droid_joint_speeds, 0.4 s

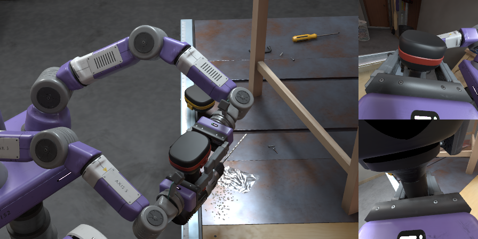R joints -39 87 -51 52 -56 -92 -117, 531 274 1056, -18 98 -5, 98 19 0, 39. L joints 41 44 25 70 45 85 66, 540 233 1133, 17 -98 -13, -98 -17 2, 85. Torso joints 241. Camera 1287 -512 2155, -56 53 -64, 71 71 -3

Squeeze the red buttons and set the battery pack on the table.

[0.00, 0.00, 0.00, 0.00, 0.00, 0.00, 0.00, 0.69, -0.04, -0.08, 0.02, -0.06, 0.02, 0.05, 0.14, 0.19, 0.000]
